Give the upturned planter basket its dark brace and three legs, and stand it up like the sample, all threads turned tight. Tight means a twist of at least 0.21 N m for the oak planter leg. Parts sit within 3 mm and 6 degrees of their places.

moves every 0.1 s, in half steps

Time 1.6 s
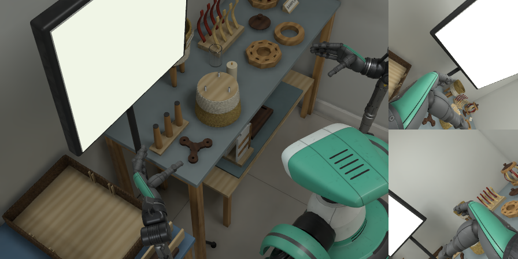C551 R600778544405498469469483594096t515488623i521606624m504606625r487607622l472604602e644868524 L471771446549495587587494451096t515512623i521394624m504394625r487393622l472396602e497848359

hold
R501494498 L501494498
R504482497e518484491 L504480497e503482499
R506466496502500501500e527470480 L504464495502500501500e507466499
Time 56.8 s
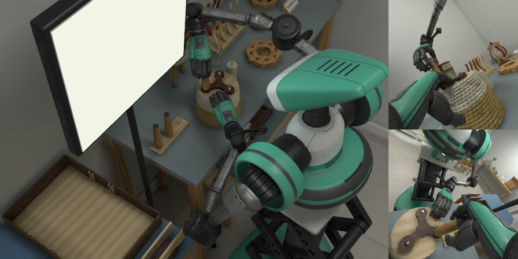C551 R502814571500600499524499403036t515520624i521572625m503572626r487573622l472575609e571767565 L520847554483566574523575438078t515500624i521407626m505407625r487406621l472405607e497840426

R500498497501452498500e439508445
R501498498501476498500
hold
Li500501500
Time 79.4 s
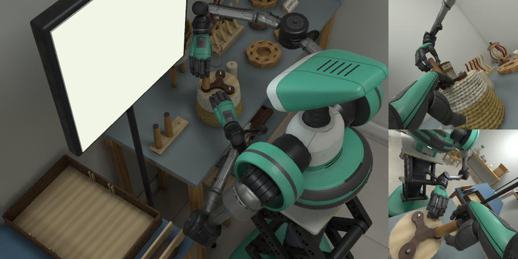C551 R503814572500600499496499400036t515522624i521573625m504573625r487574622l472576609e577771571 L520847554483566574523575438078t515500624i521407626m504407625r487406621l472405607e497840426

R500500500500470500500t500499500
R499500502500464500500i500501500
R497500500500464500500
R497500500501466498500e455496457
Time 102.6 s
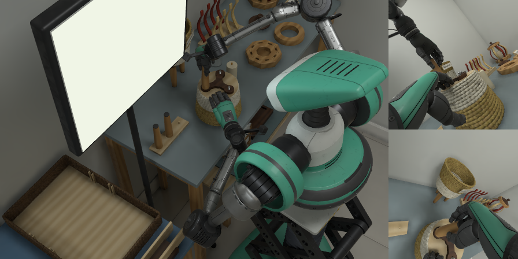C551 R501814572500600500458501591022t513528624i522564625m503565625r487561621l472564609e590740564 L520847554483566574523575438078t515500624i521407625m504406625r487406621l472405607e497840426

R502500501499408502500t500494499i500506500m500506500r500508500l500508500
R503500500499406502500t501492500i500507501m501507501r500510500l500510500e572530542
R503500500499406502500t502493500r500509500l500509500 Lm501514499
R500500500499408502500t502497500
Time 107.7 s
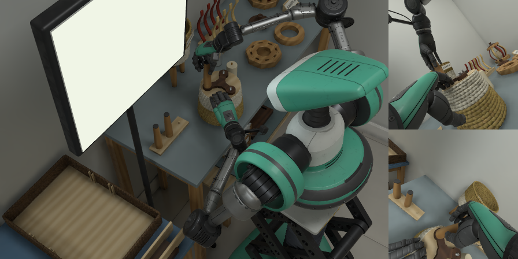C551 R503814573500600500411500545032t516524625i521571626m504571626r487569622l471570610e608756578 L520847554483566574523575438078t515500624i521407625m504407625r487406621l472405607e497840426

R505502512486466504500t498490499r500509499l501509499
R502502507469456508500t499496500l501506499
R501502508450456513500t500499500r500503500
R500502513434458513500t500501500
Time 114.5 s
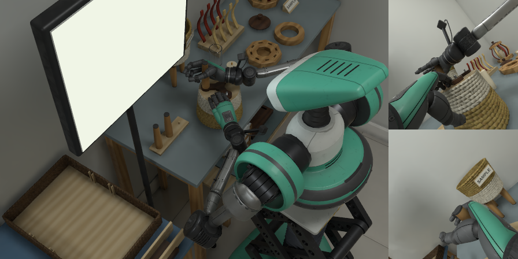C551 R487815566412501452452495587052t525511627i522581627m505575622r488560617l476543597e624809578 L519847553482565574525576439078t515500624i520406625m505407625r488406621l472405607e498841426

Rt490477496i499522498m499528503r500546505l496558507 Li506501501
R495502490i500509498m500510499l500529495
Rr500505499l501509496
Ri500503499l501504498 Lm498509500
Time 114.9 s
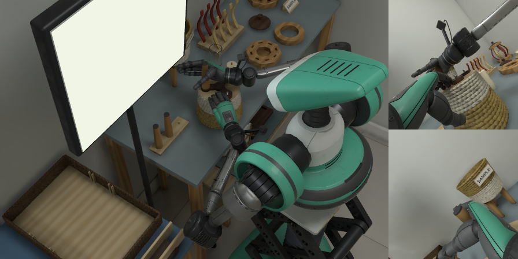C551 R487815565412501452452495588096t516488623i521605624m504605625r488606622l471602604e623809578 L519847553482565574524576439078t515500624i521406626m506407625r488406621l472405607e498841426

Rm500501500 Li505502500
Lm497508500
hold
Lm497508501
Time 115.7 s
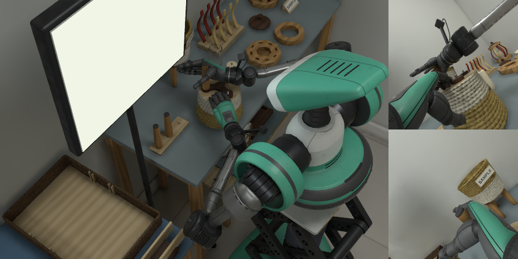C551 R487813565412501452452494588095t515491624i521600626m504603625r488604622l472602604e624809578 L519847554482565574524575439078t515500624i522406625m504407625r488406621l472405607e498841426

R510422498531480503500t500513500m500488500r500489500
R511414496547470498500t500512500i500493499m500488500r500489500l501494503 Li503503500
R511422491560460488500t500512500i500489500m500488500r500489500l501490503 Lm498509500
R503448469562454476500t500506500i500488500m500489500r500489500l500489502
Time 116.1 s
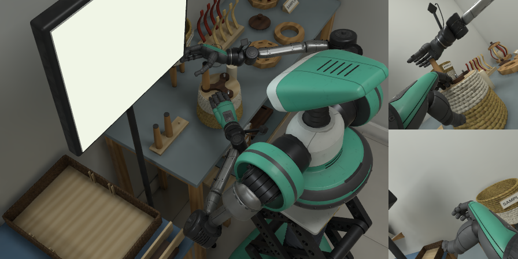C551 R490796562425521437434469568062t515509624i521586625m504585625r488587622l473591608e626795582 L520847554483565574524575439078t515500624i522406625m504406625r488406621l472405607e498841426

R488484440557454467500t500504500i500495500m500495500r500496500l500493501e457392513 Li502503501
R478514427558458460500t500503500i500496500m500496500r500495500l500496500e439396504
R481528439561466452500t500503500l500496500e428386492
R492526467565476451500t500499500i500499500m499500500e431376476 Li501503501
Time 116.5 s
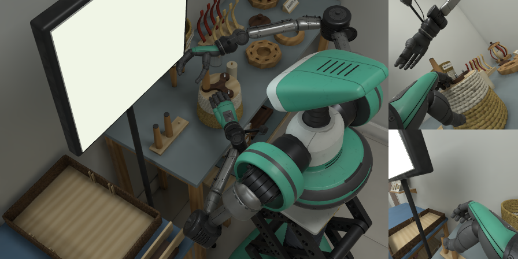C551 R488798550455561435411469533051t515513624i521579625m504579625r488580622l473583609e614771583 L520847554483565574524575439078t515500624i522406625m504406625r488406621l472405607e497841426

R500520497570488449500t500509499i500495499m500497499
R503506524571500450500t500502500i500499500m500499500 Lm499509500
R507490545573512454500t500507500i500496500m500498500 Li501504500
R496504539560514467500t500498500i500502500m500501500e448416440
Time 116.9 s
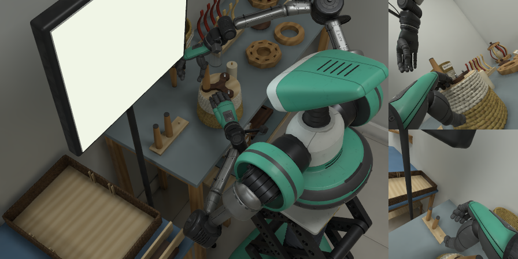C551 R490802554492598482402496519043t515518624i521576625m504577625r488579622l472580609e601747573 L520847554483565574523575438078t515500624i522406626m504406625r488406621l472405607e497841426

R477544512537510481500t500498500m500501500
R461580488516506493500
R456594478507502498500 Li500503501
R451588471e432526479
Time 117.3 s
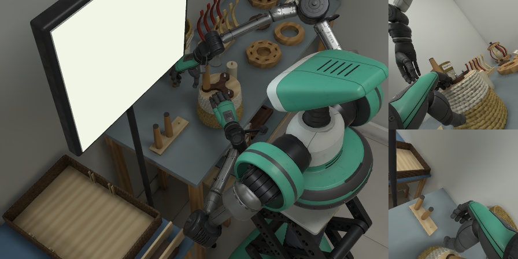C551 R485814555501600500403501524046t515516624i521578625m504577625r488579622l472580609e587744566 L520847554483566574523575438078t515500624i522407625m504406625r488406621l472405607e498840426

R444576463
R434558457e432550482
R427538454e434572488
R439530461e448574493 Li501504500m500510500
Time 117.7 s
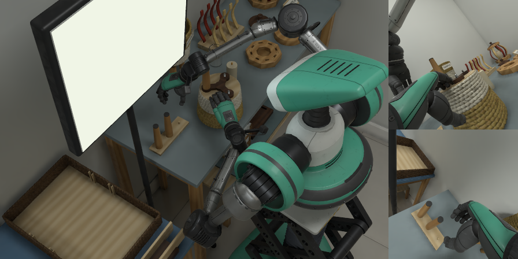C551 R470829546501600501403501524046t515516624i521578625m504577625r488579622l472580609e572755561 L520847554483566574523575438078t515500624i521407626m503406625r488406621l472405607e498840426

R464530477e471552497
R485524490e487524497
Li500503500
R500506500
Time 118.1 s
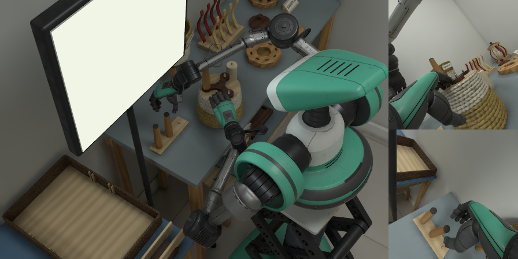C551 R465833543501600500403501524046t515516624i521578625m504577625r488579622l472580609e568762560 L520847554483566574523575438078t515500624i522407625m504406625r488406621l472405607e498840426

hold
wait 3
R498500499
hold
Li500502500
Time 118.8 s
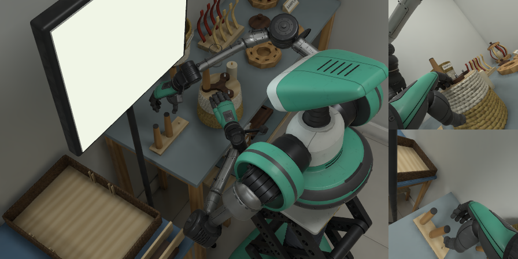C551 R465834542500600500403500524046t515516624i521578625m504577625r488579622l472580609e568762560 L520847554483566574523575438078t515500624i521407625m504406625r488406621l472405607e498840426

hold
hold
R500516500 Lm500510499
R501534498 Li500502501
R501550498
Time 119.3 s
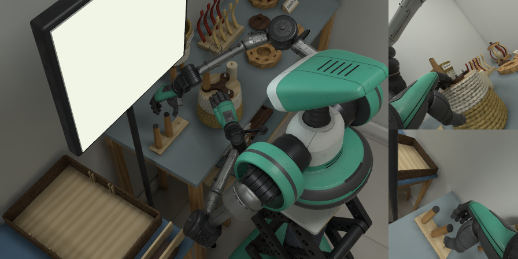C551 R465838542500600500403500523046t515516624i521578625m504577625r488579622l472580609e567764560 L520847554483566574523575438078t515500624i521407625m504406625r488406621l472405607e498840426

R500556500e492544506 Lm500510500
R499554502
R500544503
R499524502
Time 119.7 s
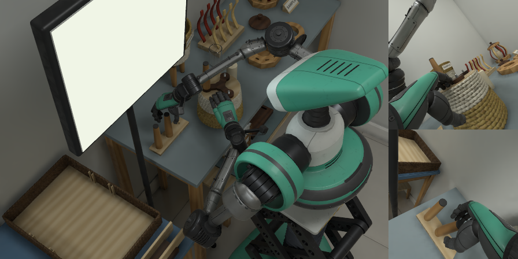C551 R465848542501600500403501524046t515516624i521578625m504577625r488579622l472580609e566771561 L520847554483566574523575438078t515500624i521407626m504406625r488406621l472405607e497840426

R500508500
hold
hold
Rt500503500i500498500m500498500r500497500l500498500 Li499502500
Rt500505500i500496500m500495500r500495500l500496500 Lm500511500
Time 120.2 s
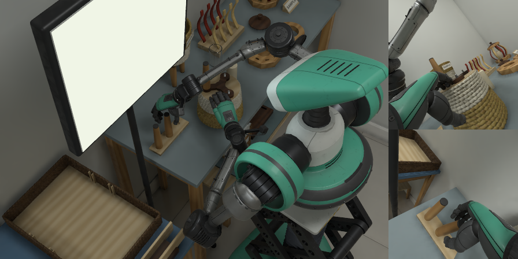C551 R465849542500600500403500524046t515516624i521577625m504577625r488578622l472580609e566772561 L520847554483566574523575438078t515500624i521407626m504406625r488406621l472405607e497840426

Rr500495500l500496500
Rt500504500i500496500m500496500r500494500l500495500 Lm500511501
Rt500504500i500496500m500496500r500494500l500495500 Li500502500
Ri500496500m500496500r500494500l500495500
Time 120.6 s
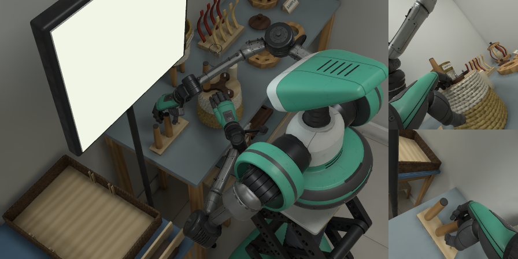C551 R465849542500600500403500524033t515522624i521572625m504571625r488570622l472573609e566772561 L520847554483565574523575438078t515500624i521407625m504406626r488406621l472405607e497840426

Rt500504500i500496500m500496500r500494500l500495500
Rt500504500i500496500m500496500r500494500l500495500
Rt500504500i500496500m500496500r500494500l500495500
Rt500504500i500496500m500496500r500494500l500495500
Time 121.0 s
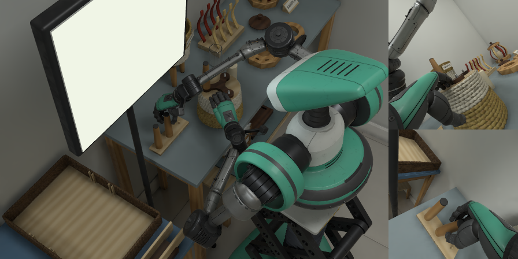C551 R465849542500600500403500524025t515526624i521567625m504566625r488563622l472567609e566772561 L520847554483565574523575438078t515500624i521407625m504406626r488406621l472405607e497840426

Rt500504500i500496500m500496500r500494500l500495500
Rt500504500i500496500m500496500r500494500l500494500 Li501502500
Rt500502500i500496500m499500500r500494499l500494500 Lm499511499
Rt500499500i500496500m500501500r500494499l500494500
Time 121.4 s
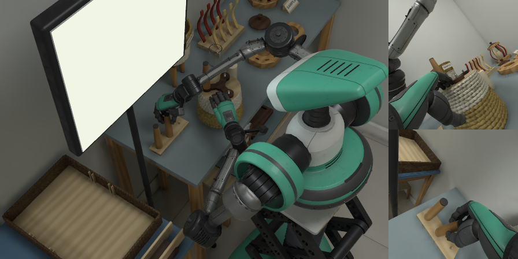C551 R465849542500600500403500524019t515529625i521563625m504564625r488555622l472559609e566772561 L520847554483566574523575438078t515500624i521407625m504406625r488406621l472405607e497840426

Rt500508498i500498499m500497499r500503500l501500500
Rt502522493i500491497m501493498 Li500502501
Rt502525492i500491497
Rt502524491i499488496m500493497 Lm500511500
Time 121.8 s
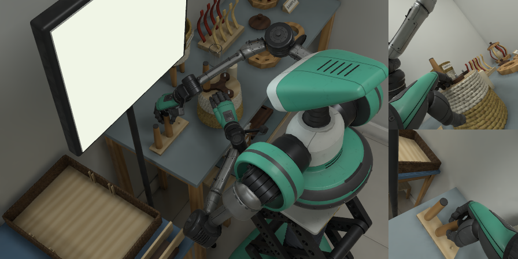C551 R465849542500600500403500524016t516532624i521563625m504564626r488558622l473560609e566772561 L520847554483566574523575438078t515500624i521407626m504406625r488406621l472405607e497840426

Rt502524490i499487495m500491496
Rt502524491i499485495m500489496r500498500l500499500
Rm501489496
hold
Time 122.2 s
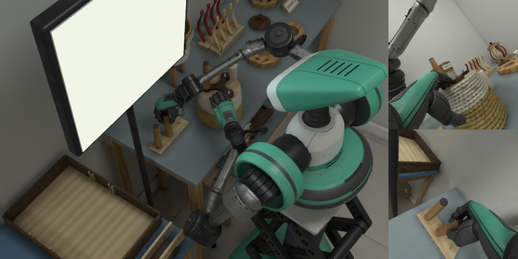C551 R465849542500600500403500524015t516533624i521562625m503563625r488557622l473559609e566772561 L520847554483566574523575438078t515500624i521407626m504406625r488406621l472405607e497840426

hold
hold
R499498502
R499482502
R502464501500498500500 Lm500512500
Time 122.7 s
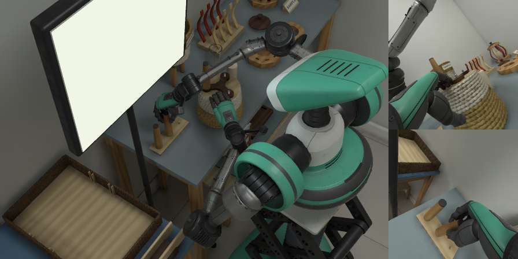C551 R465848542500600500403500524015t516533624i521562625m503564626r488556622l473559609e566771561 L520847554483566574523575438078t515500624i521407626m504406625r488406621l472405607e497840426

R513446503500490500500 Li501502500
R529436509498480499500t502526490i499484495m501489496
R547428516498466499500t503529487i499483493m501488495e562470542 Li501501500
R560430519497456500500t503532485i498481492m501486494e572478548 Li500501500
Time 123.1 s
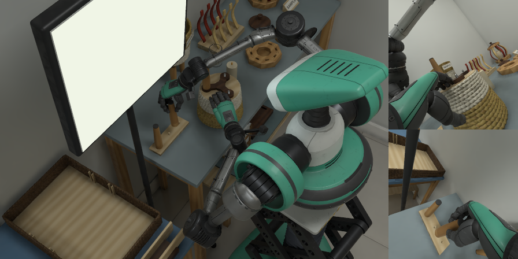C551 R471834544501600500400501509015t516533624i522562625m504564626r488556622l473559609e574765567 L520847554483566574523575438078t515500624i521407625m504407625r488406621l472405607e498840426

R567428520497450500500t504533484i498480492e578490547
R571430521498448499500 Lm499511500
R570424523500448500500
R570428523498448499500
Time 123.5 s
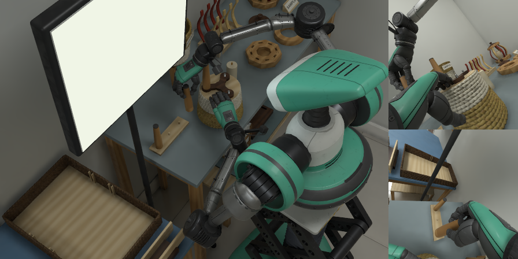C551 R486819548500600501404500472014t516534623i522563625m503564626r488556622l473559609e591765576 L520847554483565574523575438078t515500624i521407625m504407625r488406621l472405607e497841426

R570426523498448499500
R568430521498444499500e541502514
R564440523497434497500
R557452522497422497500
